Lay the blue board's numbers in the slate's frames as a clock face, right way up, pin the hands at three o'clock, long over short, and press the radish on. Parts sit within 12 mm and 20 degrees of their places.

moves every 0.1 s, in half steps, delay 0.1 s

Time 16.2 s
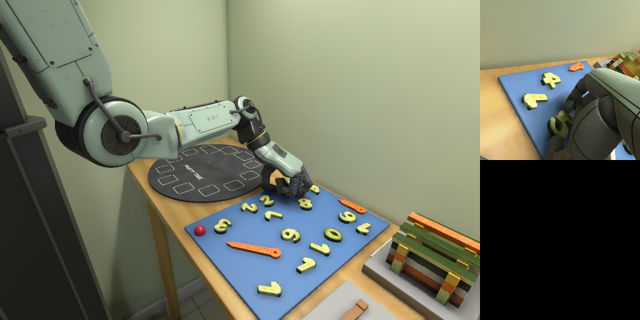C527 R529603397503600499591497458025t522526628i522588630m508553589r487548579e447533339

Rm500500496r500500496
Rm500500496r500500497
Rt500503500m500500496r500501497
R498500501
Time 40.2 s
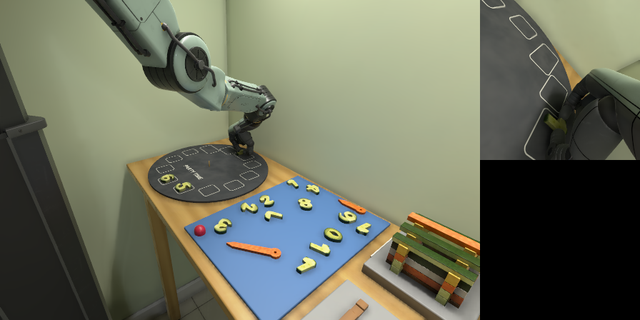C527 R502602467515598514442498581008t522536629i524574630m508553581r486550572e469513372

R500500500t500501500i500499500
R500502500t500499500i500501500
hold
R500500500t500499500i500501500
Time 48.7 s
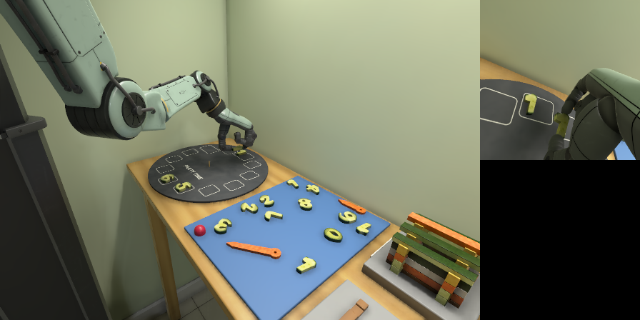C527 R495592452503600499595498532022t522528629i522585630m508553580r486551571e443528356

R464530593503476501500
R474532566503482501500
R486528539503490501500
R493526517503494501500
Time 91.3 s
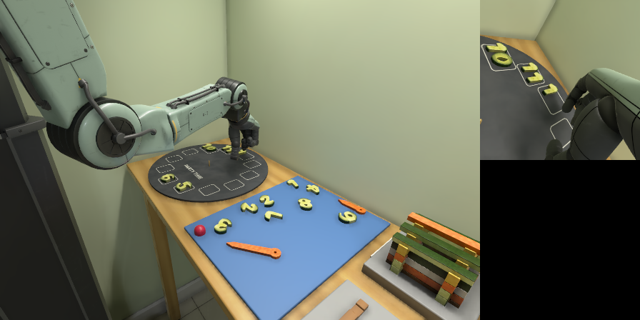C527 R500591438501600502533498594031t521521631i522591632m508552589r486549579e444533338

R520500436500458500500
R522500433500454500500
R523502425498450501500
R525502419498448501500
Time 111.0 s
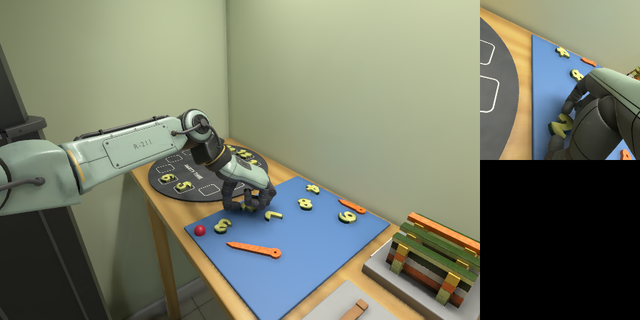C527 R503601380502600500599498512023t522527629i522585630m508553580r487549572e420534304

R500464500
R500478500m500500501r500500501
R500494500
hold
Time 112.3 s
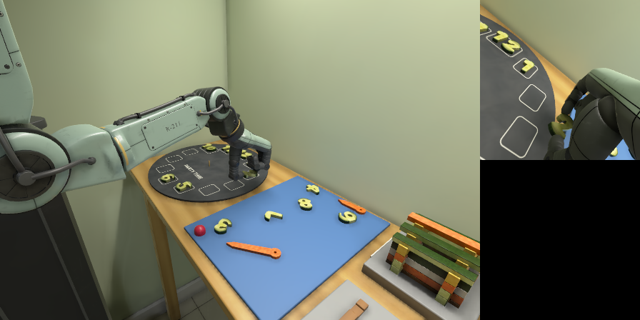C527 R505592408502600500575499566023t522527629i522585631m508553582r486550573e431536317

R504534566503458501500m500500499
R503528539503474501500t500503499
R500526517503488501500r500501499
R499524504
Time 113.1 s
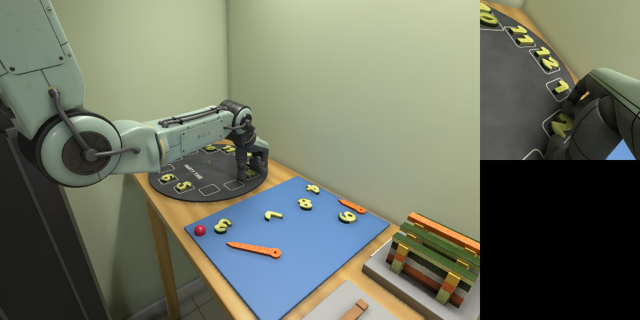C527 R506602424501600501549498587022t523528629i523584631m508553581r486551571e440535329

hold
R500502500t500501500i500498500
R500504500i500499500
Rt500499500i500501500
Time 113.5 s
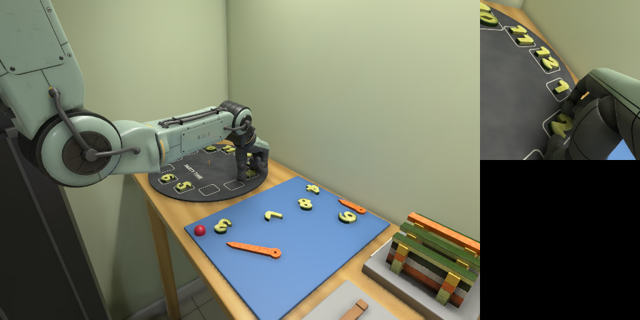C527 R506603424501600502549498587022t523527629i522584630m508553582r486550572e440535329

R499502498
R500500500t500498500i500501500
R500496500i500501500
R500488500t499496500i499504500
R500482500t499494503i499506503m500500503r500500502
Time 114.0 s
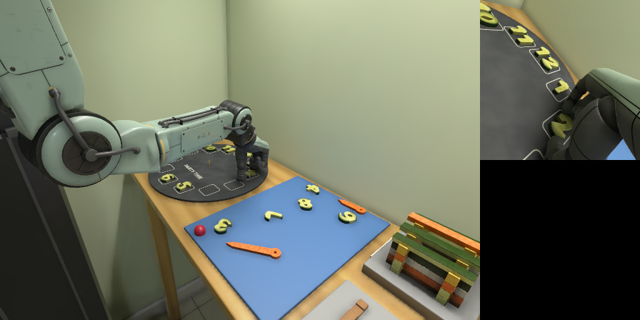C527 R506602424501600501549498587025t523525629i522586630m508553582r486550572e440535329

R500476500t499496503m500499505r500499505
R499472496500504500500m500500505r500499505
R494468477500518500500m500500504r500499504
R486468454500534500500m500500503
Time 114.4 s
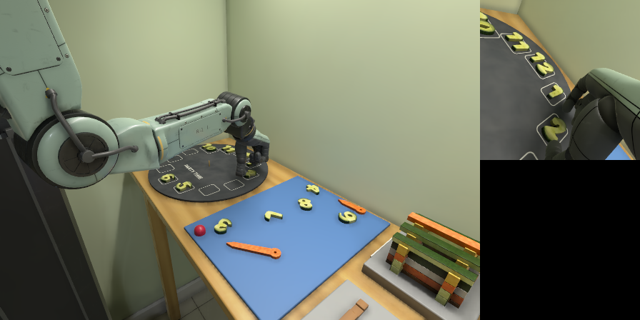C527 R506597424501600502550498586033t521520632i521592633m508552586r487549577e439535328

R479476438500546500500r500500502
R475486428500554500500
R477490426500556500500
R478494423497556499500
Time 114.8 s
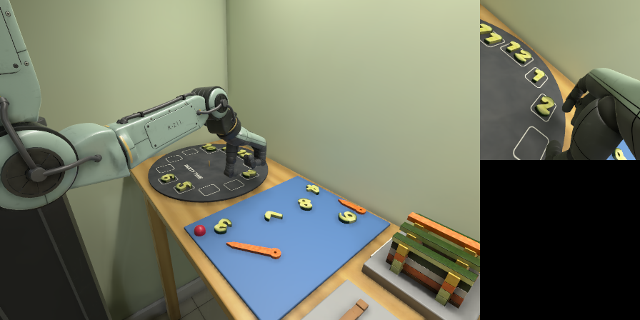C527 R501592409501600502579498561033t521520632i521592633m508552589r487548580e431536317

R478498423497558499500
R478500423498560501500
R476500419498562501500
R474502412498566501500
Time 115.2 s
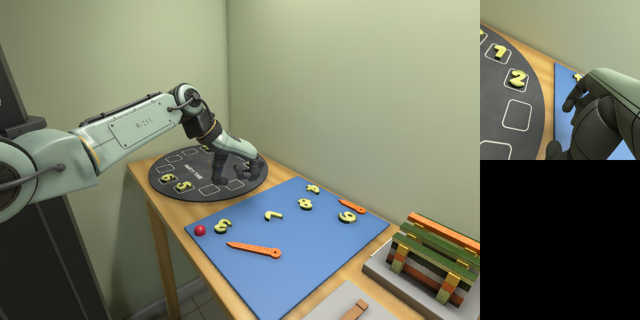C527 R496591392502600501598498521033t521520632i521592633m508552589r487548580e425535306

R472504406498570501500
R471510402497572499500
R469518398498576501500
R473522416496564501500
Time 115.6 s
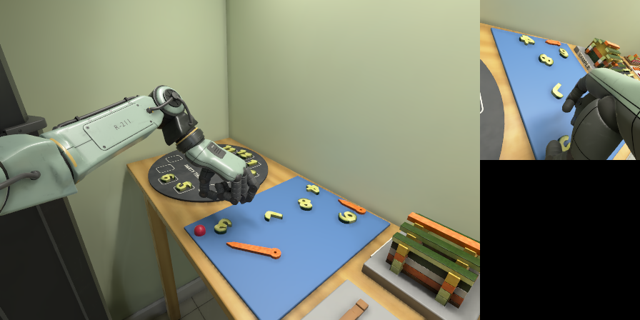C527 R490592371503600500595498468033t521520632i521592633m508552589r487548580e423533299

R483522445496542501500
R492516471496522501500
R497508491
hold
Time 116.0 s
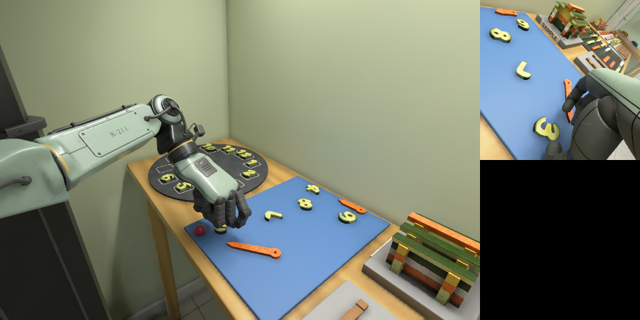C527 R487596360502600499582498443033t521520632i521592633m508552589r487548580e422533297

hold
R500502500500500500500t500501499i500499499
R500512500t501504497i501496497
R500522500500502500500t501505497i501495497
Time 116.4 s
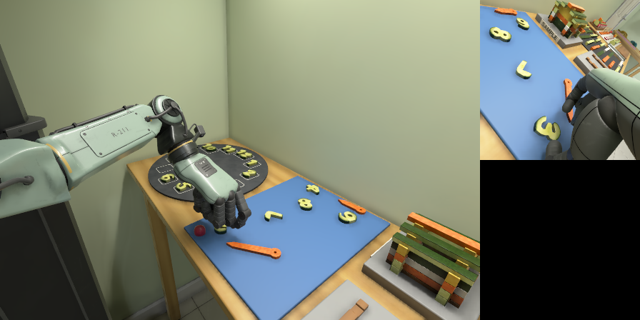C527 R487596361502600498582497443032t522521631i521591633m508552589r487548580e422533297

R500526500i501496498
R500524500i500497500
R500520500t500502500
R500516500t500501500i499500500
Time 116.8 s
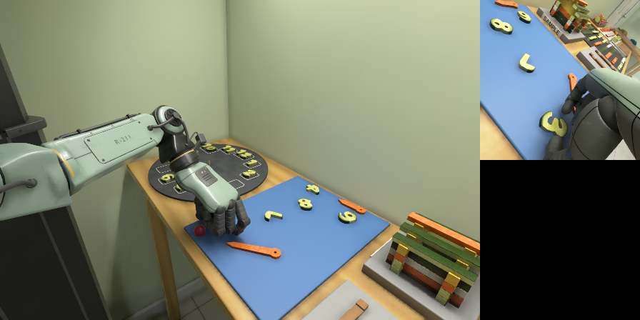C527 R487601360502600498582497442025t522525629i522586630m508552589r487548580e423533298

R500510500t500501500i500500499
Ri500501500
Ri500500501
hold
Rt500501501i500499501
Rt500505500i500496500
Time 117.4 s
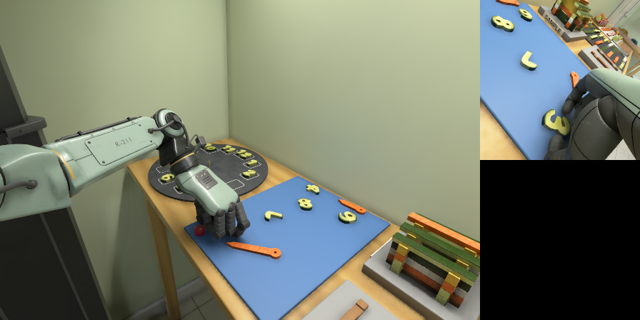C527 R487603361502600499582497442023t522527628i522586630m508552589r487548580e423533298

R500506500i500495500
hold
R499504498i500496501
Ri500496501
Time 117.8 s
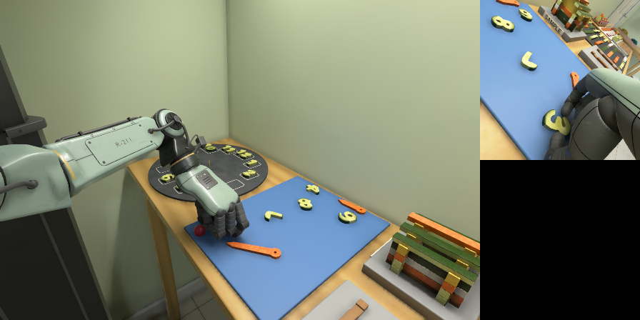C527 R487603361502600499582497442017t522531628i523582630m508552589r487548580e423533298

Rt500502501i500496501
Rt500503500i500495500
Rt500500501i500498500
Rt500501499m500500499r500500499
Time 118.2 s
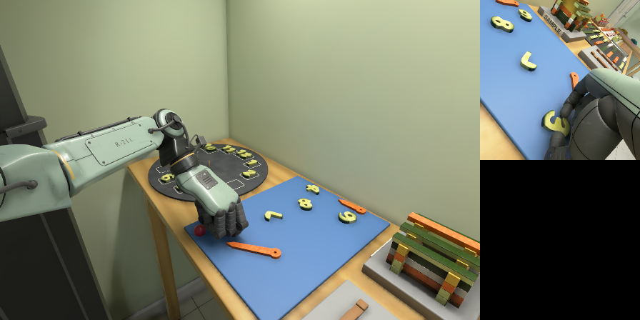C527 R487603361502600499582497442013t522533629i523578630m508552589r487548580e423533298

Ri500498499m500500496r500500496
Rt500503499i500497499
Rm500500496r500500496
Rm500500496r500500497
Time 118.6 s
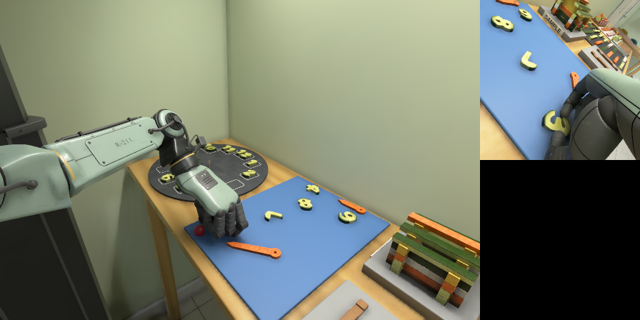C527 R487603361502600498582497442012t522534628i523577630m508552586r487548576e423533298

R500502500
R500498500t500501500m500500497r500501497
R500490500
R500482500r500501498
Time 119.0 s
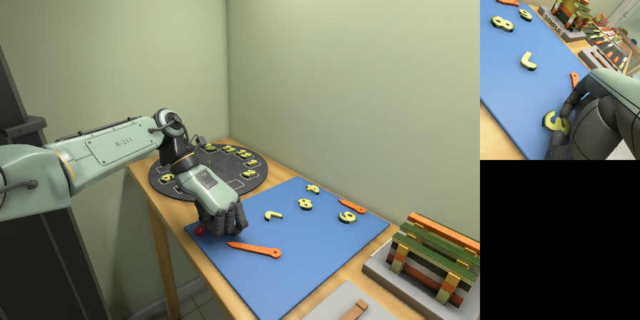C527 R487603361502600498582497442012t522534628i523577630m508552581r487549572e423533298

R500476500r500501500
R498468501t500500499m500500501r500500501
R500464500
R500478500
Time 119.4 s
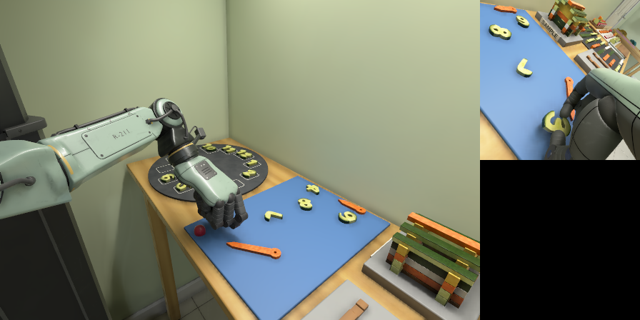C527 R486596361502600498582497442012t522534628i523577630m508552581r487550572e423533298

hold
R500500500
hold
R501498502500496500500
R503494514500482500500
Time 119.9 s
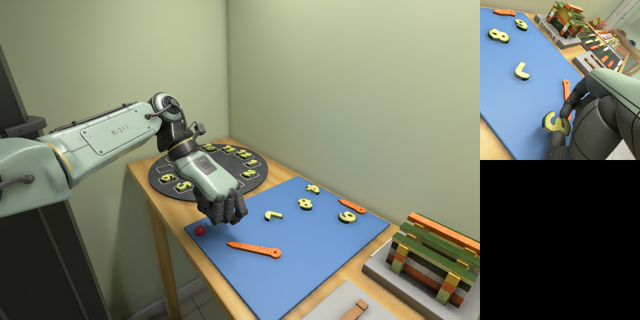C527 R486595361502600498582497443012t522533628i523577630m508552582r487550572e422533297

R505488526500462500500
R507486540500440500500
R509488550500426500500
R509490550502426499500
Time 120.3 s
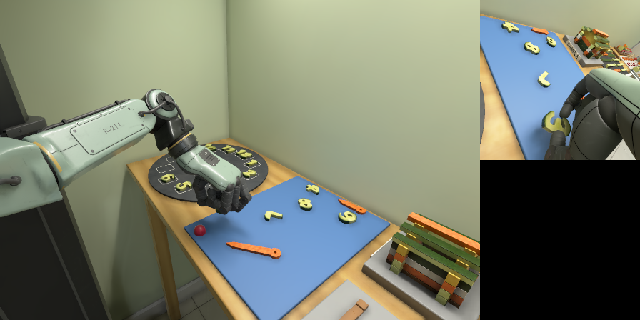C527 R488592368502600498597498474012t522533628i523577630m508552582r487550572e421532294

R507494546502432499500
R506496542502436499500t500501500
R507498538503442501500t500502500
R506500536503448501500m500500499r500500499
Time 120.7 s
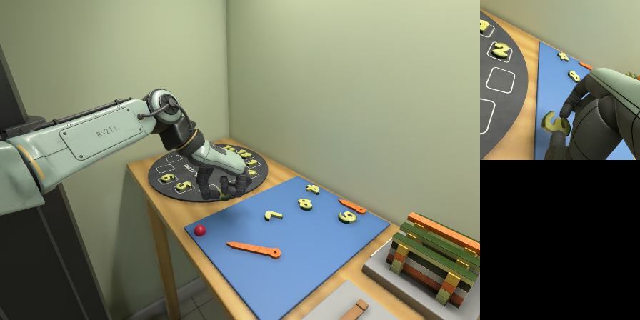C527 R489591378502600499597498525012t522534628i523577630m508552582r487550572e417531292

R505500534502450499500i500497499
R505500532502452499500t500502499r500501499
R507500532503452501500
R507500533503452501500
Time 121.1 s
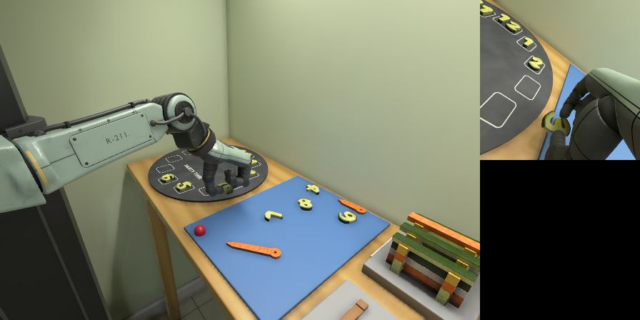C527 R491591385502600500581498559012t522534629i523577630m508552581r487550571e414531296

R507500533502452499500
R507500533500452500500
R507502533501450502500
R508502535503448501500
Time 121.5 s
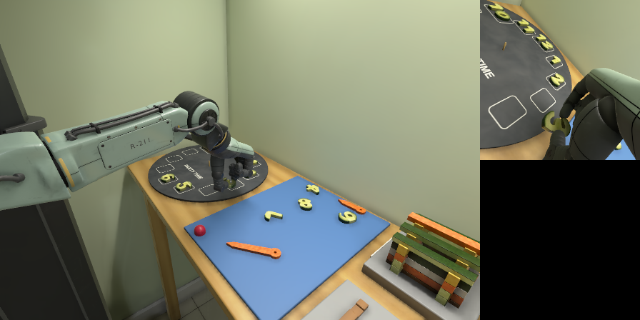C527 R492591392502600501558498582012t522534629i523577630m508552581r487550571e416533303

R507504538503444501500
R508508542501440502500
R509510545500434500500
R510520547500432500500
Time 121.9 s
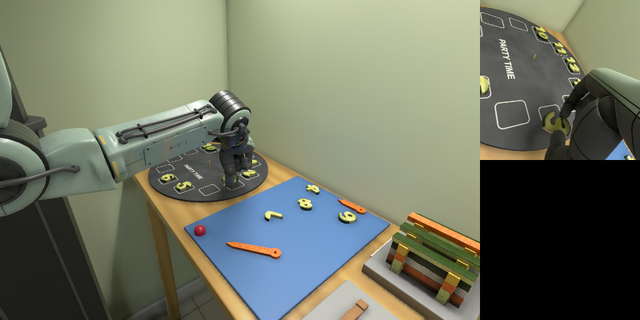C527 R494593401501600502512498599012t522534629i523577630m508552581r487550571e426535314

R508528548499432503500
R507528538499446503500
R504524524501466502500
R501522508501484502500
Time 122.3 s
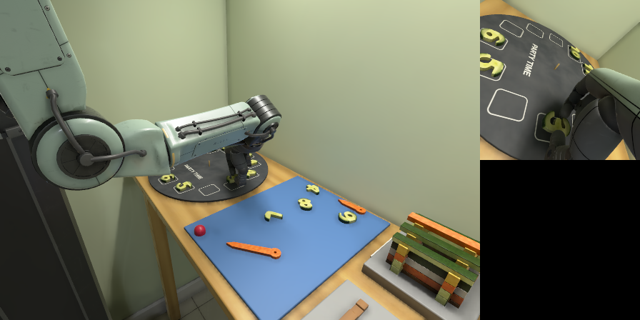C527 R496598411500600502468498595012t522534629i523577630m508552581r487550571e442535328

R498520501500494500500
R499516498
R500510500t500501499
Rm500500501r500499501
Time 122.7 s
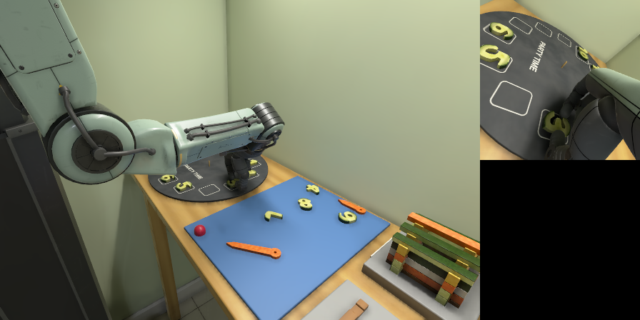C527 R495602411499600502463498593012t522534629i523577630m508552581r487550571e446534330

R500502500
hold
hold
R500502500i501498500r500500501
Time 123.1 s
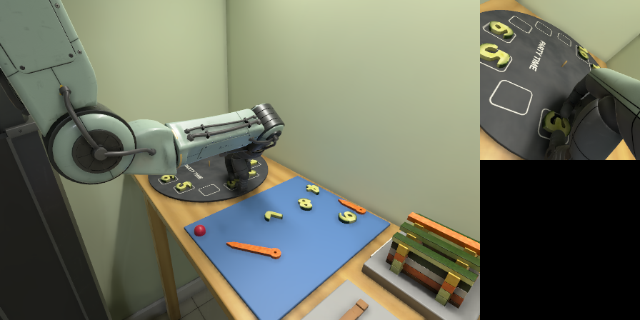C527 R495603411499600502464498593012t522534628i523577630m508552582r487549572e446534330

Ri500499500
Rt500499500i500501500r500500499
R500500500r500500499
R500498500t500498500i500501500
R500494500i500501500
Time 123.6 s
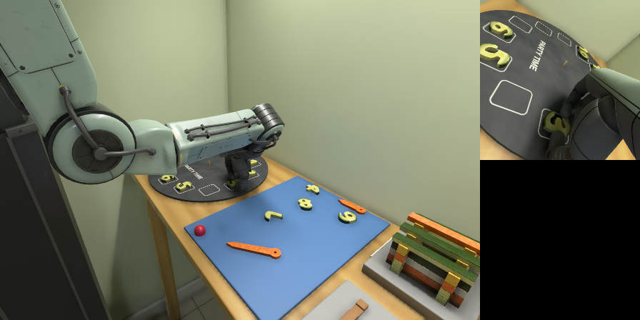C527 R495603411499600502464498593013t522533628i523578630m508552582r487549572e446534330

R500488500t500497500i499503500
R500482500t500494500i499507500m500500502r500500502
R500478500t500492501i499509500m500500505r500499505
R502474499500504500500m500500506r500499506
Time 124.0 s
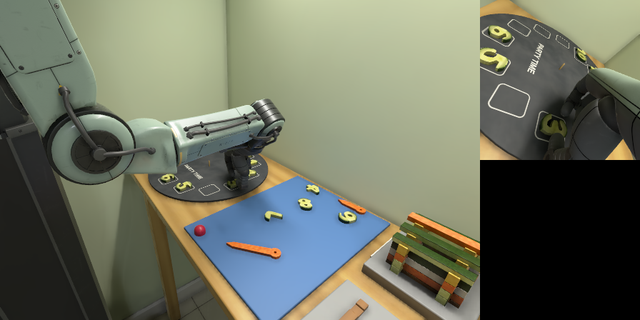C527 R495599411499600502464498593021t522528628i523584630m508552583r487549573e445534330

R516472497500518500500m500500505r500499505
R532472493500536500500r500500503
R549476489500558500500
R565480486500574500500m500500501
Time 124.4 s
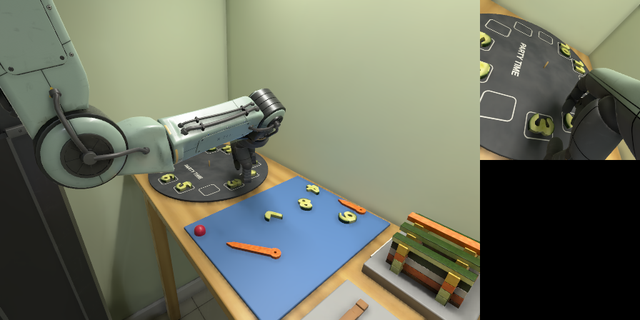C527 R499594410499600502477498597028t522524629i522588630m508552589r487548579e443535328

R566488484500576500500
R563494487499574498500
R559498488499570498500
R556498489501564497500
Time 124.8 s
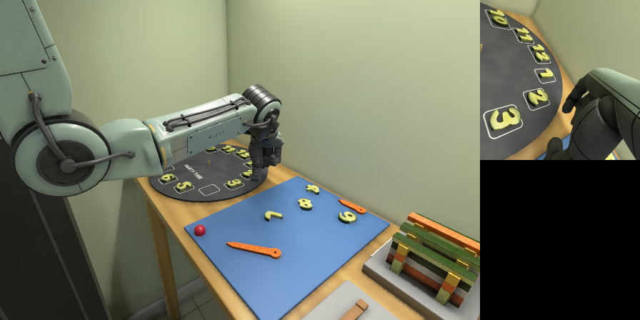C527 R515591407500600502539499592028t522524629i522588630m508552590r487548579e439535325

R554498490499562496500
R554500490499560496500
R552502491499558498500
R551502489499558498500
